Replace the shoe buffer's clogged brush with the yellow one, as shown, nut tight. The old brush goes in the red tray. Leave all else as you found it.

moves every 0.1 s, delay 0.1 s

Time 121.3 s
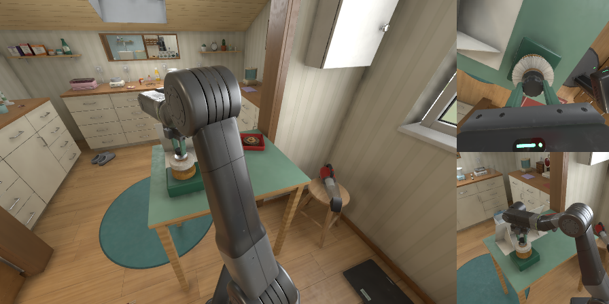C535 R449605398500600500555500416040e491523319

R501501499500555500500
R501501499500555500500
R501501499500555500500
R501501499500556500500
R501501499500556500500
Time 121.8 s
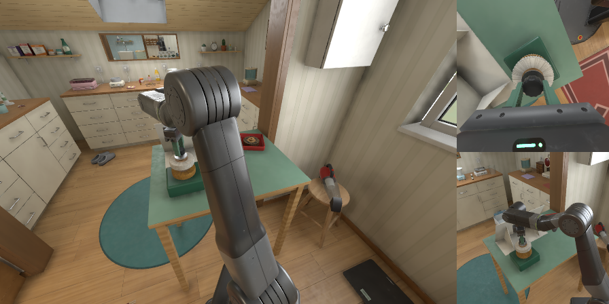C535 R449605398500600500458500409040e491523319

R501501499500555500500
R501501498500555500500
R501501498500556500500
R501501498500556500500
R501501498500555500500
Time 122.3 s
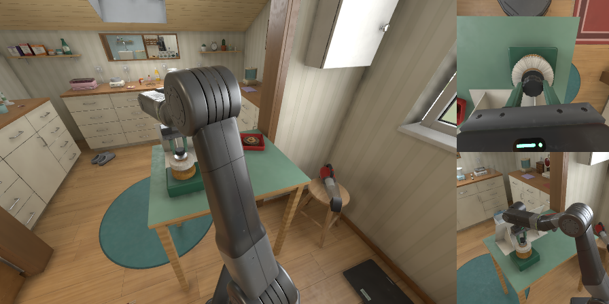C535 R449605398500600500402500478040e491523319

R501501498500555500500
R501501498500555500500
R500501498500555500500
R500501498500555500500
R500501498500556500500
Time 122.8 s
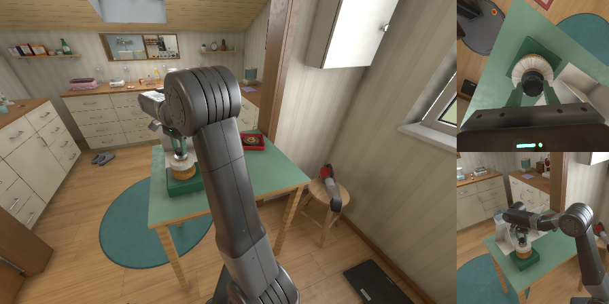C535 R449605398500600500437500578040e491523319

R500501498500556500500
R500501498500555500500
R500501499500555501500
R500501499500553501500
R500501499500542500500
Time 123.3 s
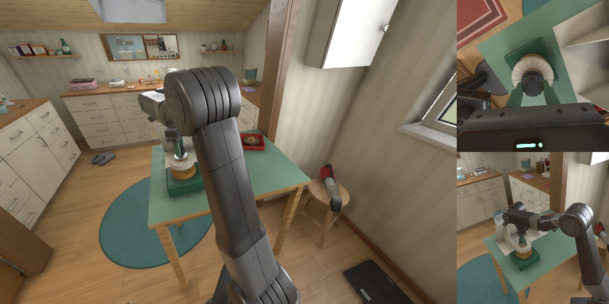C535 R449605398500600500523500597040e491523319

R500501499500530500512
R500501499500518501500
R500501499500510500500
R500501499500504500500
hold
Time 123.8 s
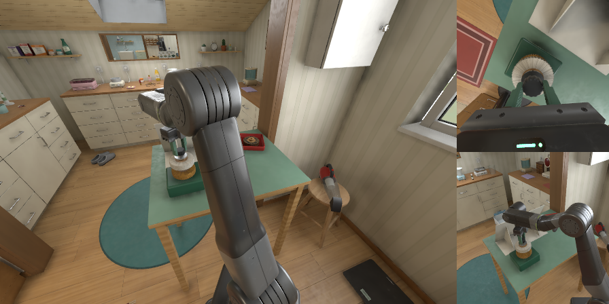C535 R449606398500600500559500580052e491523319

R501499499
hold
hold
hold
R501499499500488500500
R501499499500474500500
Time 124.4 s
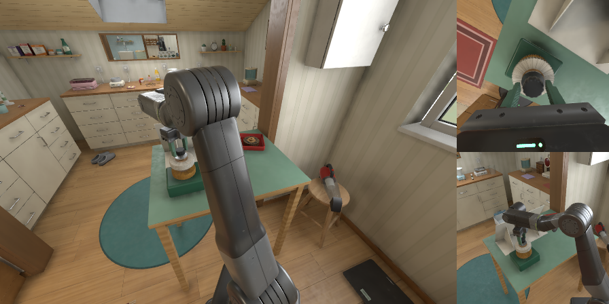C535 R449606398500600500554500584052e491523319

R501499499500461500500
R501499499500451500500
R501499499500446500500
R500499499500445500500
R500499499500445500500
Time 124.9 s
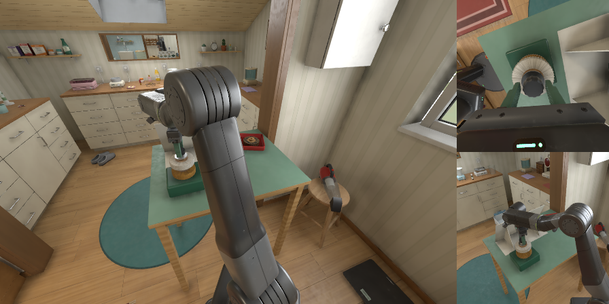C535 R449605398500600500469500595052e491523319

R501499499500445500500
R501499500500445500500
R501499500500445500500
R501500499500445500500
R501500499500445500500
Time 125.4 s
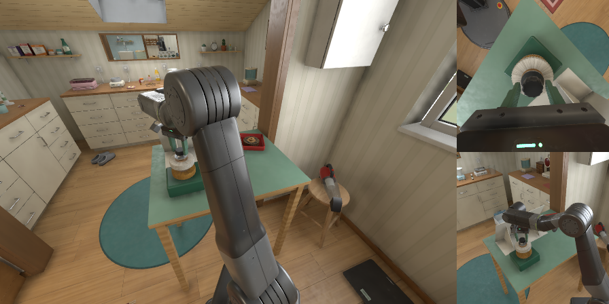C535 R449605398500600500403500523052e491523319

R501499499500445500500
R501499499500445500500
R501499499500445500500
R501499499500445500500
R501499499500445500500
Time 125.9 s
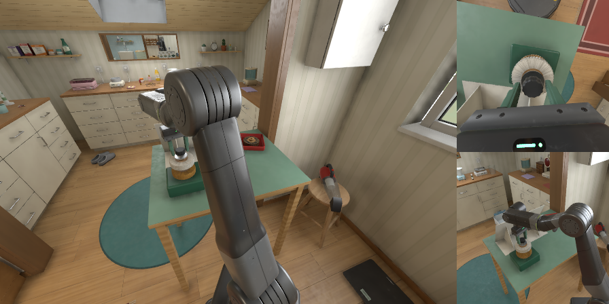C535 R449605398500600500430500429052e491523319

R501499499500445500500
R500499499500445500500
R500499499500445500500
R501499500501445500500
R501500500501445500500
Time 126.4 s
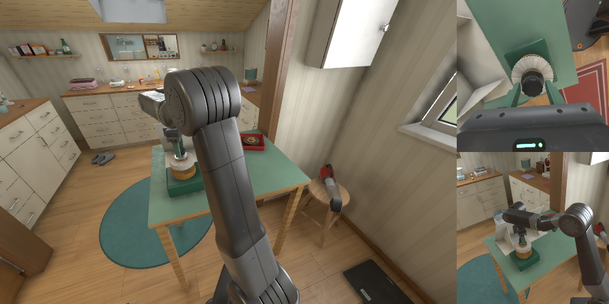C535 R449605398500600500524500403052e491523319

R501499499500445500500
R501499499500445500500
R501499499500445500500
R501499499500445500500
R500499499500445500500
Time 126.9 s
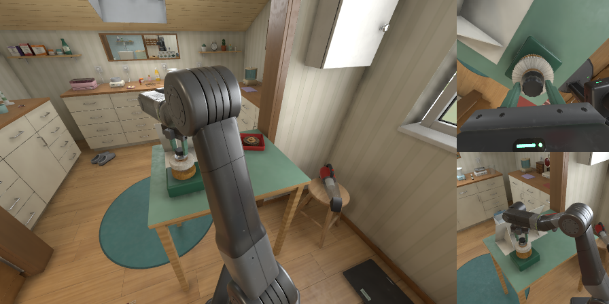C535 R449605398500600500598500480052e491523319

R500500499500447500500
R501500499500458500500
R501499499500471501460
R501499499501483501460
R501499499501491500460
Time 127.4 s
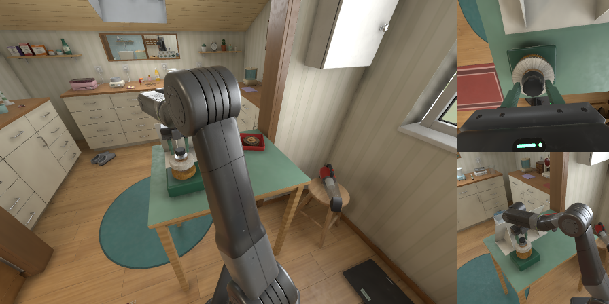C535 R449605398500600500593500538052e491523319

R501499499500496500500
hold
hold
hold
hold
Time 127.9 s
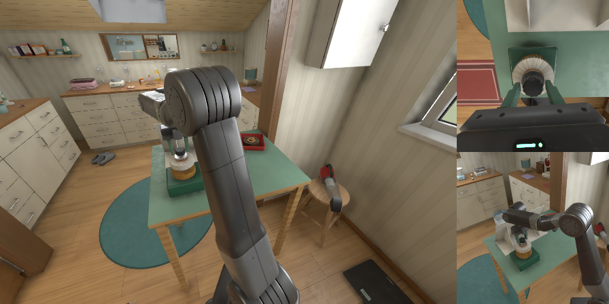C535 R449605398500600500592500540040e491523319

R500499499500500500460
hold
hold
R500499499500512500500
R500499499500526500500
R500499499500540500500
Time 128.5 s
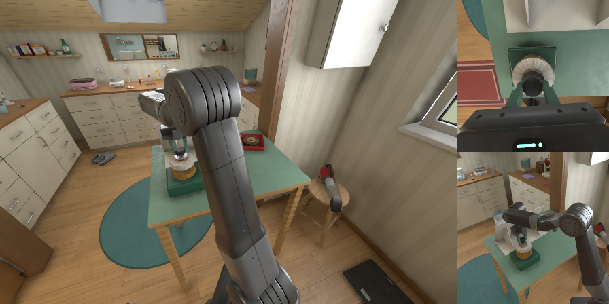C535 R449605398500600500596500529040e491523319

R500499499500550500500
R501499499500554500500
R501499499500555500500
R501499499500556500500
R501499499500555500500
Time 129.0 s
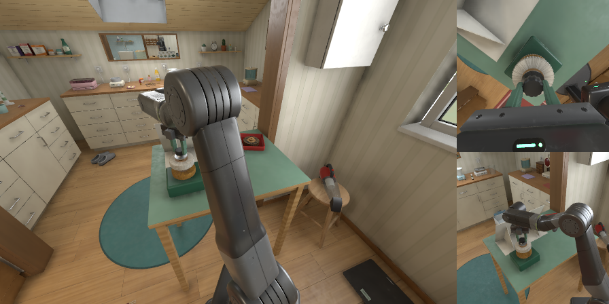C535 R449605398500600500573500432040e491523319

R501499499500555500500
R501499499500555500500
R501499499500555500500
R501499499500555500500
R501499499500556500500
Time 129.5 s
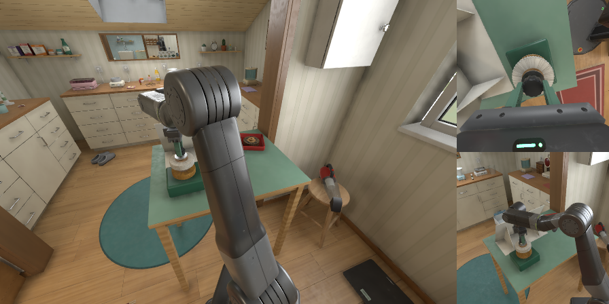C535 R449605398500600500491500400040e491523319

R501499499500556500500
R501499498500555500500
R501499498500555500500
R501499498500555500500
R501499498500555500500
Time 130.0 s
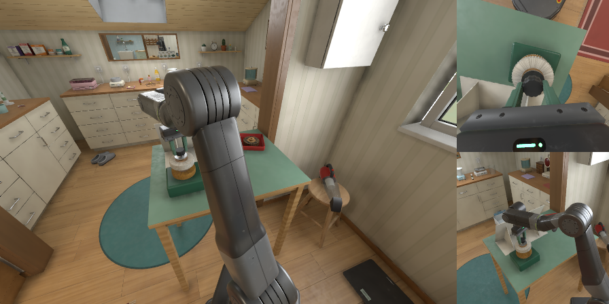C535 R449605398500600500406500466040e491523319

R501499498500555500500
R501499498500555500500
R500499498500555500500
R500499498500555500500
R500499498500555500500
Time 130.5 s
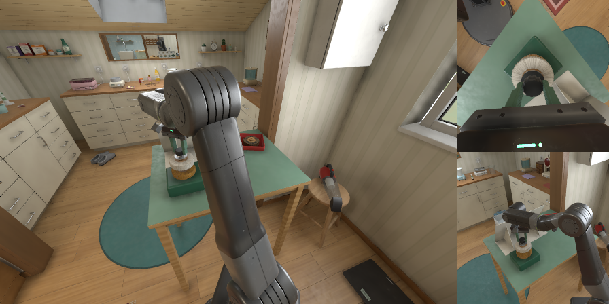C535 R449605398500600500416500554040e491523319

R500499498500555500500
R500499498500556500500
R500499498500556500500
R500499499500555500500
R500499499500553500500
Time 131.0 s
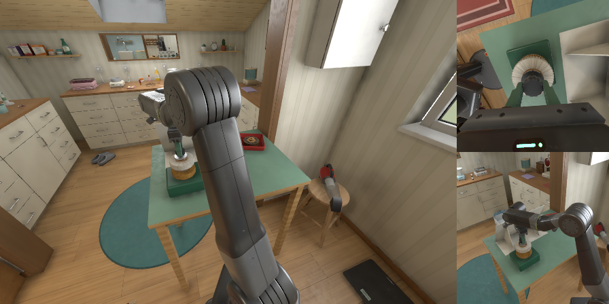C535 R449605398500600500513500599040e491523319

R500499499500542500500
R500499499500529500512
R500499499500517500500
R500499499500509500500
hold
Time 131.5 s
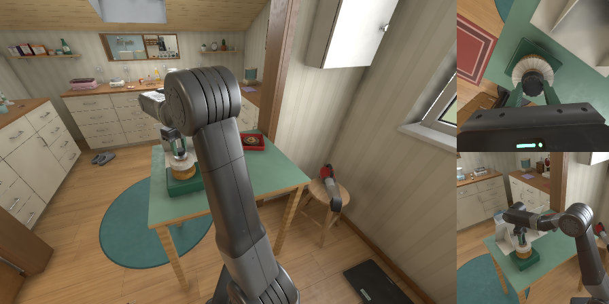C535 R449605398500600500559500581052e491523319

hold
hold
hold
R501499499500488500500
R501499499500475500500
R501500499501461500500
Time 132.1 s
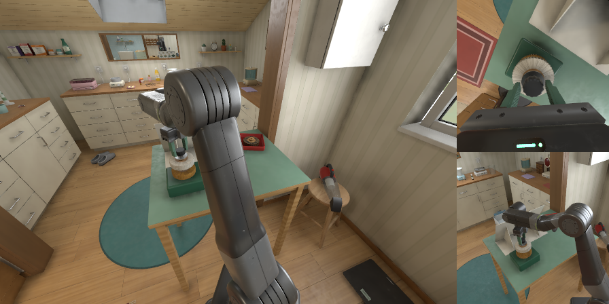C535 R449605398500600500544500590052e491523319

R501500499501450500500
R501499499500446500500
R500499499500445500500
R500499499500445500500
R501499499500445500500
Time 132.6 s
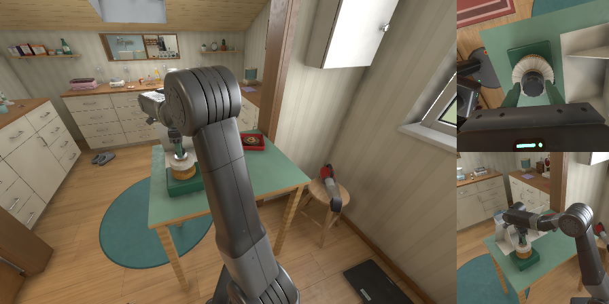C535 R449605398500600500460500592052e491523319

R501499499500445500500
R501499499500445500500
R501499499500445500500
R501499500500445500500
R501500500500445500500
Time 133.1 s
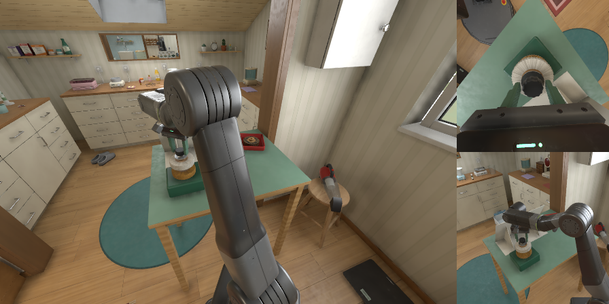C535 R449605398500600500400500503052e491523319

R501500499500445500500
R501499499500445500500
R501499499500445500500
R501499499500445500500
R501499499501445500500
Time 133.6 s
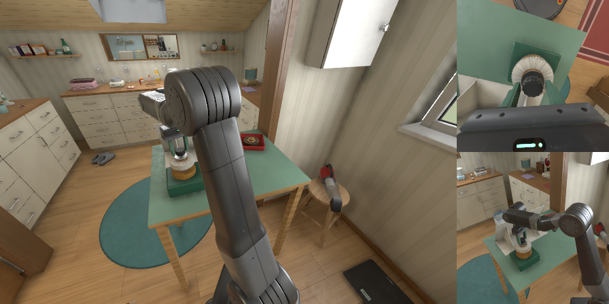C535 R449605398500600500437500422052e491523319

R500499499501445500500
R500500499500445500500
R501500499500445500500
R501499500500445500500
R501499499501445500500
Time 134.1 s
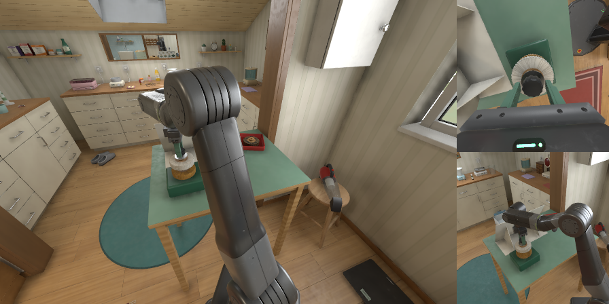C535 R449606398500600500534500406052e491523319

R501499499501445500500
R501499499500445500500
R501499499500445500500
R501500499500445500500
R501499499500447500500
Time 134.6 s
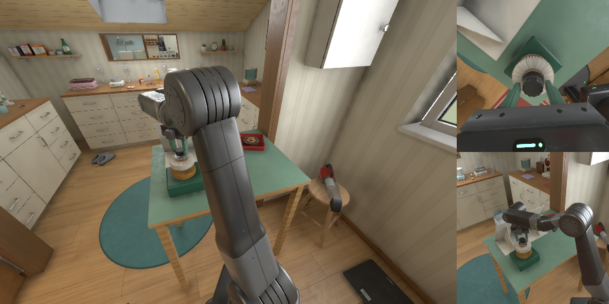C535 R449605398500600500598500480052e491523319

R500499499500458500500
R500499499500471500460
R501499499500483500460
R501499500500491500460
hold
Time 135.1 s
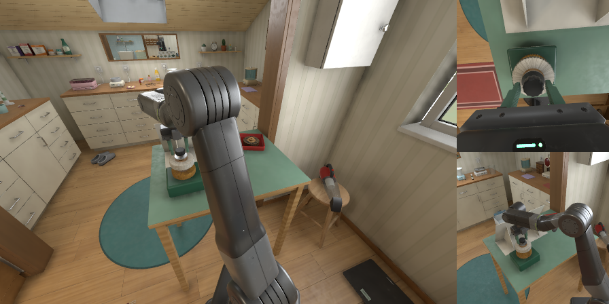C535 R449605398500600500593500538052e491523319

R501500499500499501460
R500500499501500501490
R500500499500500500490
R500500499500500500490
hold
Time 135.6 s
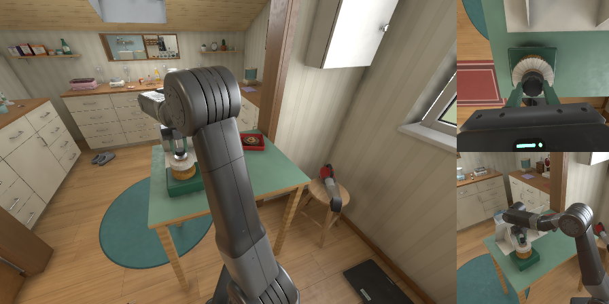C535 R449605398500600500592500540040e491523319

hold
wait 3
R501500499500512501500
R500500499500525501500
R500500499500539500500
R500500499500549500500
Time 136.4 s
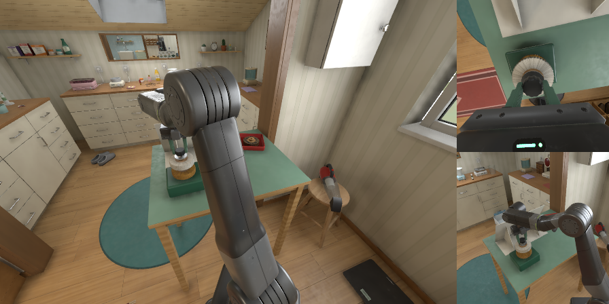C535 R449605398500600500600500507040e491523319

R500500499500553500500
R500500499500554500500
R501500499501554500500
R501500499501554500500
R501500499500554500500
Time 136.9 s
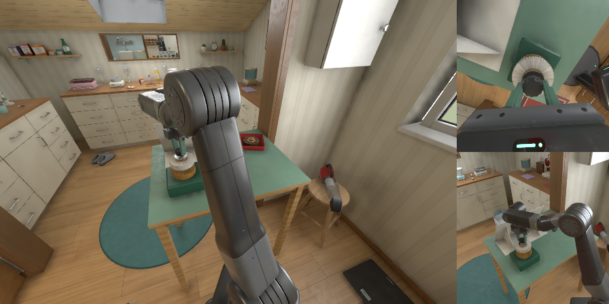C535 R449605398500600500561500420040e491523319

R501500499500554500500
R500500499501554500500
R500500499501554500500
R500500499500554500500
R501500499500554500500
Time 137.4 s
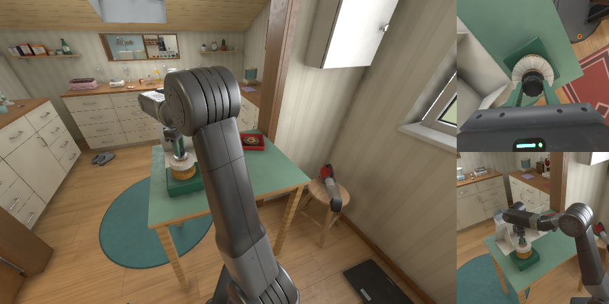C535 R449605398500600500456500410040e491523319

R501500499500554500500
R501500499500554500500
R501500499500554500500
R500500499500554500500
R500500499500554500500
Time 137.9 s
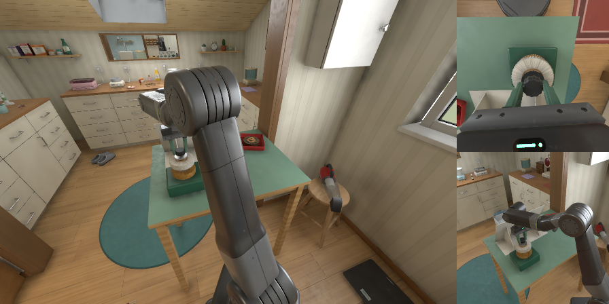C535 R449605398500600500401500488040e491523319

R500500499500554500500
R500500499500554500500
R501500499500554500500
R501500499500554500500
R500500499500554500500
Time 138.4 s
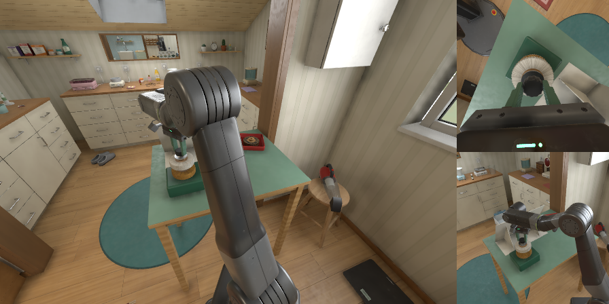C535 R449605398500600500429500571040e491523319

R500500499500554500500
R500500499500554500500
R500500499500554500500
R500500499500552500500
R500500499500541500500
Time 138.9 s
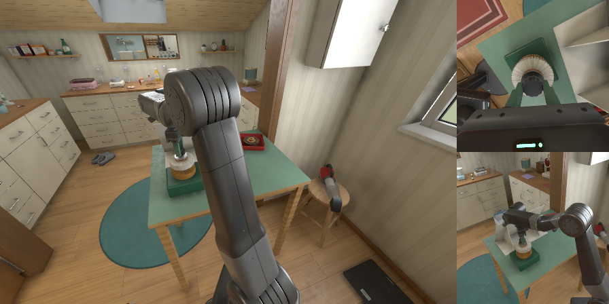C535 R449606398500600500521500598040e491523319

R500500499500529500512
R500500499500517500500
R500500499500509500500
hold
hold
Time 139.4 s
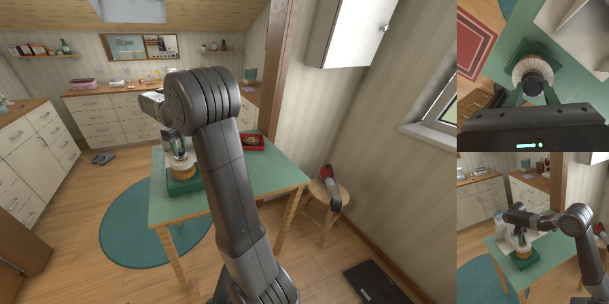C535 R449606398500600500550500587052e491523319

R501499499
hold
hold
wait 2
R501499499500489501500
R501499499500476501500
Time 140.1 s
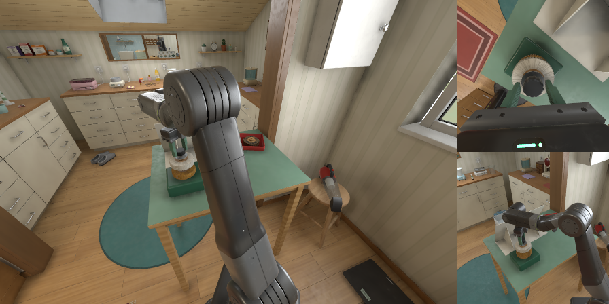C535 R449606398500600500544500590052e491523319

R501499499500464500500
R501500499500455500500
R501500499500450500500
R501499499500449500500
R501499499500449500500
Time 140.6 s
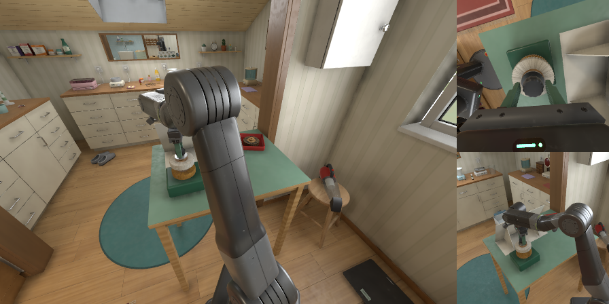C535 R449606398500600500465500594052e491523319

R500499499500449500500
R501499500500450500500
R501499500500450500500
R501500499500449500500
R500500499500449500500
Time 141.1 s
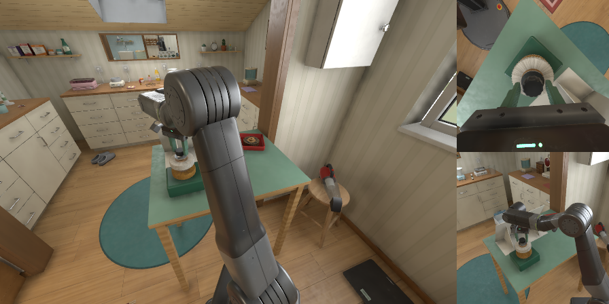C535 R449606398500600500401500517052e491523319

R501499499500449500500
R501499499500451500500
R501499499500462500500
R501499499500474500460
R501499499500484500460
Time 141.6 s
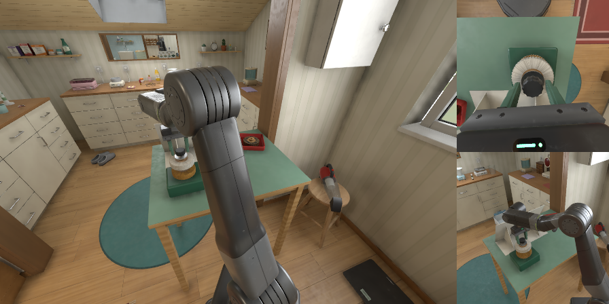C535 R449606398500600500414500449051e491523319

R501499499500492501460
R500500499500497501460
R500500499500499500490
R500500499500500501490
R500500499500500501490
hold
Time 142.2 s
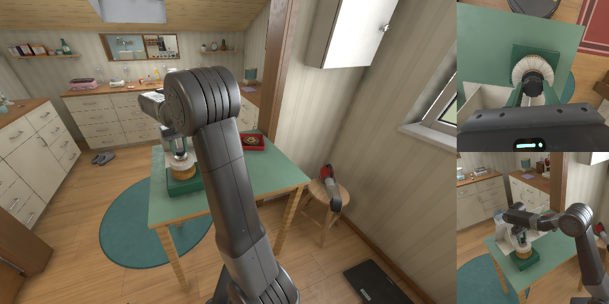C535 R449606398500600500416500445040e491523319

hold
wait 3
R500500499500512500500
R500500499500525500500
R500500499500538500500
R500500499500548500500
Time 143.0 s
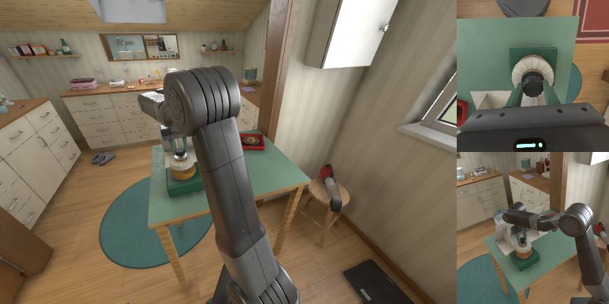C535 R449606398500600500403500475040e491523319

R500500499500553500500
R500500499500554500500
R501500499500554500500
R501500499500552500500
R501500499500545500500
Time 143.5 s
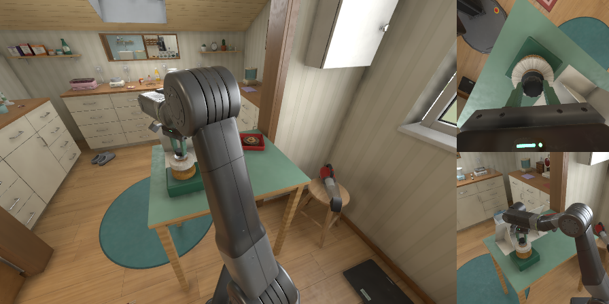C535 R449606398500600500431500572040e491523319

R501500499500537500500
R501500499500533500500
R501500499500532500500
R501500499500532500500
R501500499500532500500
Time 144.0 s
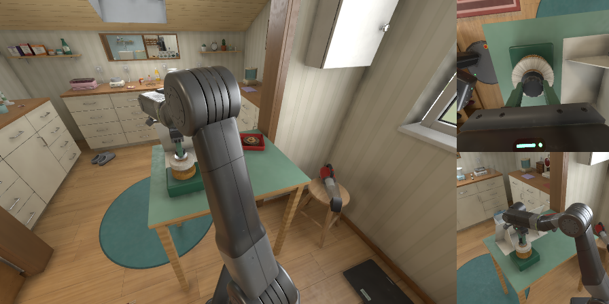C535 R449606398500600500479500598040e491523319

R501500499500532500500
R501500499500532500500
R501500499500531500500
R501500499500528500500
R501500499500518500500
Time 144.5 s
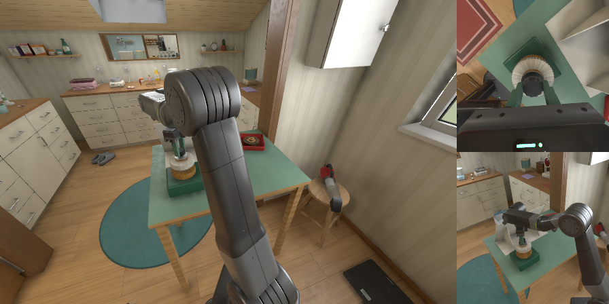C535 R449606398500600500535500594040e491523319

R501500499500509500500
hold
R501499499500500500500
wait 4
R501499499500499500526
R501498499
R501493499
R501484499
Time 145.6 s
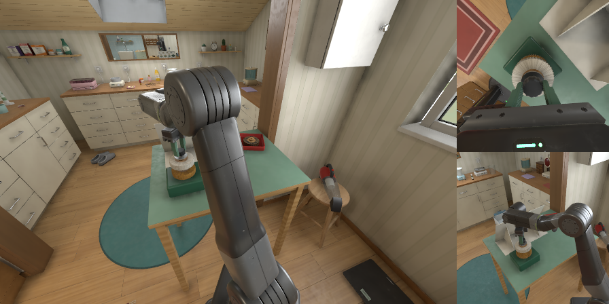C535 R449606398500600500537500593044e491523319

R501470498500500501500
R502460496501500503500
R506457488504500511500
R510460479508500519500
R513467472510500525500
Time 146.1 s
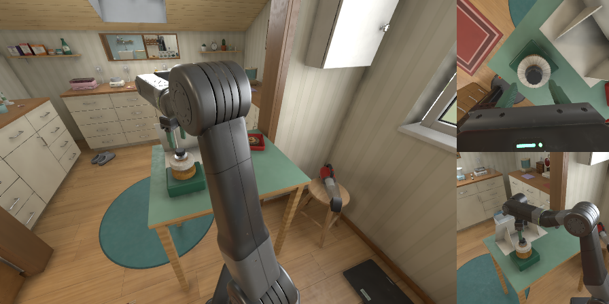C535 R451586394484599506536500593066e502517307

R513476470511500527500
R513481471511500527500
R512483474510500525500
R510487481507500518500
R506492489504500511500
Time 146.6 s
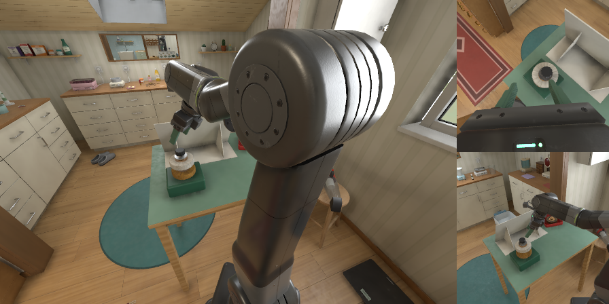C535 R456576381445581522536500593066e521512281

R502497495502500505500
R501499498
hold
hold
hold
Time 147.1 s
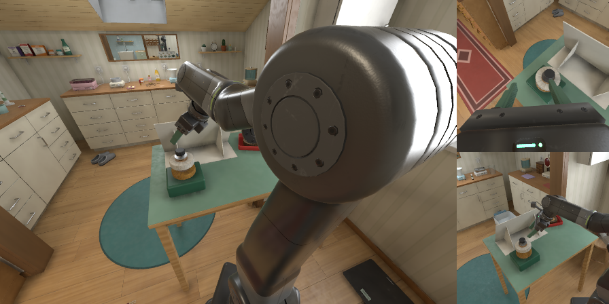C535 R458575379440577524536500593066e523512278

hold
hold
R500501500
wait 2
R501500500
hold
